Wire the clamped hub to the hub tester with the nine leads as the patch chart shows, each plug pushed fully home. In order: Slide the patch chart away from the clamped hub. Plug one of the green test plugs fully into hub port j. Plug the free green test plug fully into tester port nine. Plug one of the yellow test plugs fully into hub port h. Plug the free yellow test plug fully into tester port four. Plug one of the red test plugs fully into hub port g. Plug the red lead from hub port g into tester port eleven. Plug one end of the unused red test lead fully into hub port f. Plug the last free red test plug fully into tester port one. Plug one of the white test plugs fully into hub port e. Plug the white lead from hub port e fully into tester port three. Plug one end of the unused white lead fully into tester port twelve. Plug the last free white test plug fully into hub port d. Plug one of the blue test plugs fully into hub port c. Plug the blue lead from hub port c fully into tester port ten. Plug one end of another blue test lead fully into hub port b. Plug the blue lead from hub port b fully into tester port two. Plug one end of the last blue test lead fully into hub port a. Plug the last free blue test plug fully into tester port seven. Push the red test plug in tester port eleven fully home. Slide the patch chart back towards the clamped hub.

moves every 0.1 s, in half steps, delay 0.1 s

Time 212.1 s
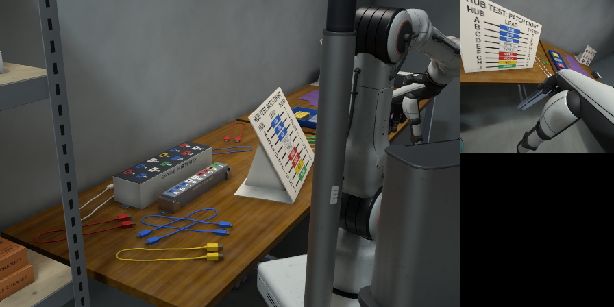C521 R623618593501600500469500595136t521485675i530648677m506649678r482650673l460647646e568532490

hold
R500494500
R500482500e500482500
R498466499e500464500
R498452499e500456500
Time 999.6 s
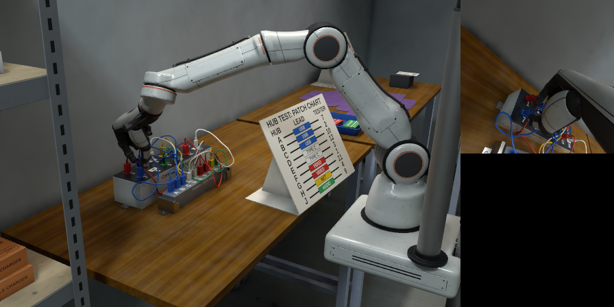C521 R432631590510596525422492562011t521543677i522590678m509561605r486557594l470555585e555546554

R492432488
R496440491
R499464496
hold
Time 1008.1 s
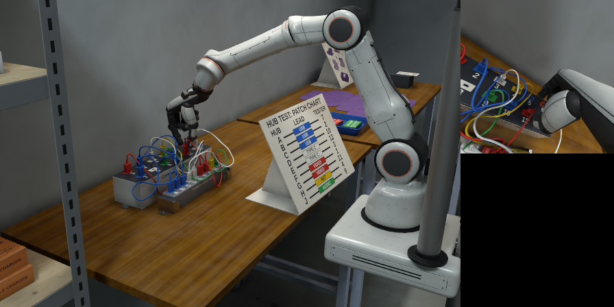C521 R463639642507600506424501565009t521544676i525588678m506562606r486557594l470556585e572539573

R502504499i499501500
R502500499m501500500
hold
hold
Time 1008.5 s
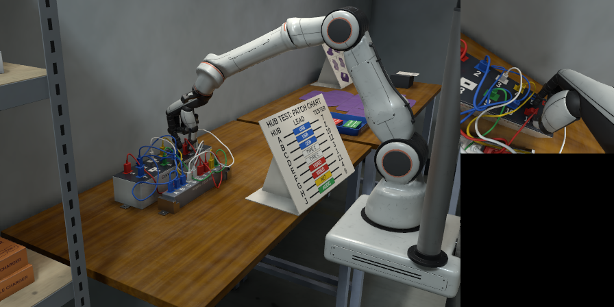C521 R463640642507600506424501565010t521544676i525588678m507562605r486557594l470556585e572539573

Rt500505500i498497500m501500500
R503496501
Rt500499500i498497500m501500500
Rt500498500i499496500m501500500
hold
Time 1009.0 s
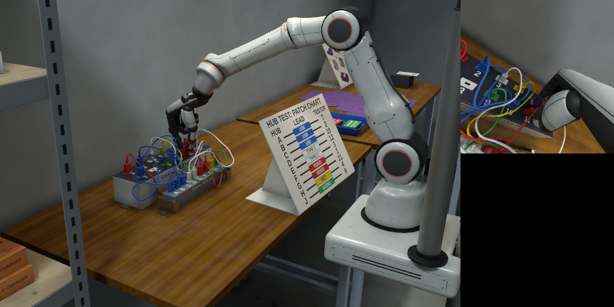C521 R463640642506600506424501565007t521546677i523585678m508562605r486557594l470556585e572539573

Ri500496500
Ri500496500
R502500499i500496500
Ri500496500
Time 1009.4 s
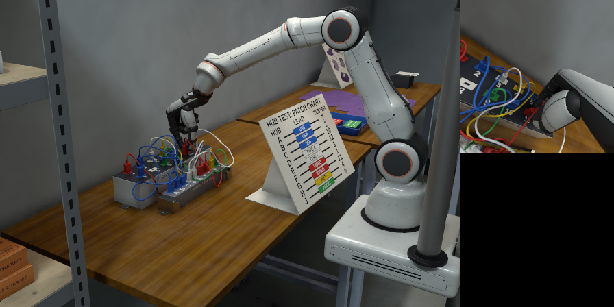C521 R463640642506600506424501565005t521545677i523580678m509562605r486557594l470556585e572539573

R502498499i500495500
Ri500495500
Ri501495500
R503500501t501505499i501496499l500500499
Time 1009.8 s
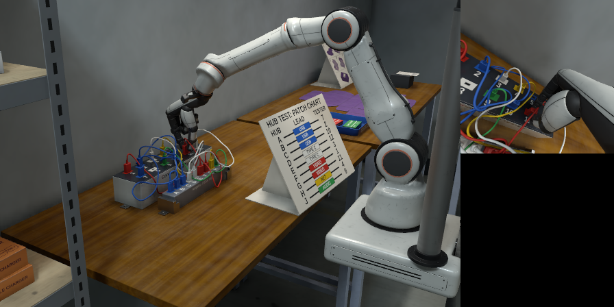C521 R462640642506600506424501565003t521545677i523576679m509562605r486557594l470556585e572539573

Rt501513497i502490496m500500497r500500497l500500497
Rt502519495i503484493m500499495r500500496l501500496
Rt502520494i503482493r500500496
Rt502523493i504478491m500500495r500500496l501501496
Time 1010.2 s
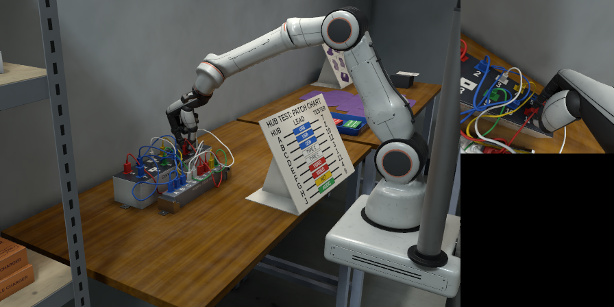C521 R463640642507600506424501565000t522547676i524575678m509561602r486557591l470556582e572539573

R503500501498500504500t503533488i505468485m500500495r500500496
R506504501494500506500t504535487i505466484r500501496l501501497
R506506501494500506500i503466483m500500496r500501496l500501497
R506510501t504535486m500500496r500501496l500501497
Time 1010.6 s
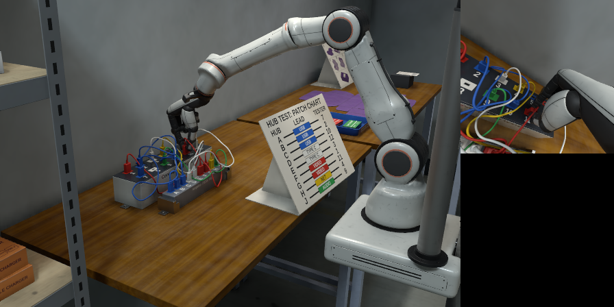C521 R463640642504600504424500565000t521549676i524574678m509561596r486557586l470557578e573538574

R506512501498500501500
R504514499i507465483m500501496r499501496l500501497
R506516498501500502500
R506518498
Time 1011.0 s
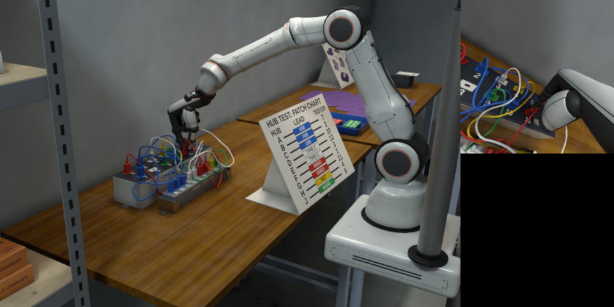C521 R463641642502600503424499565000t520549676i523574678m509562591r486558581l469558574e573538574

Rm500502498r500502499l500501499
hold
hold
R506522498t506542482i508458478r499502499
R506524498t507543481i509457477
